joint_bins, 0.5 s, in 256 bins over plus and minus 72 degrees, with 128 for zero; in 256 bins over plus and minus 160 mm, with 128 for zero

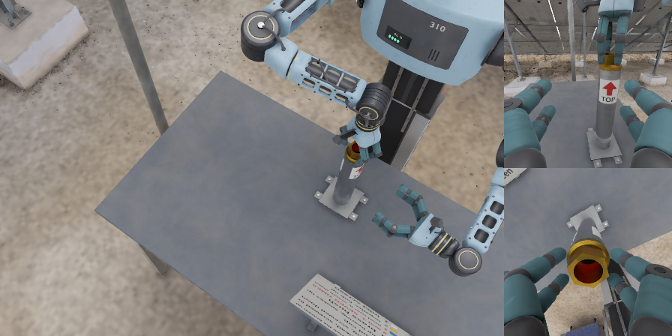R joints 85 19 -100 118 80 -82 -143, 314 3 333, -1 0 -100, -45 -89 0, 50, tips 19 -33 131, 19 33 131, -19 33 131, -19 -33 131. L joints 7 26 -7 73 115 -98 -11, 394 153 304, -13 -99 0, -99 13 0, 85, tips 18 50 131, 19 -51 131, -19 -51 131, -19 50 131. Torso joints 943. Base. Camera 975 172 1477, -35 -29 -89, -59 81 -3

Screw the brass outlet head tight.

128 128 128 128 128 128 121 108 128 134 128 128 123 128 128 123 128 128 133 128 128 128 128 128 128 128 128 194 128 128 128 128 128 128 128 128 128 128 128 128 128 128 128 128
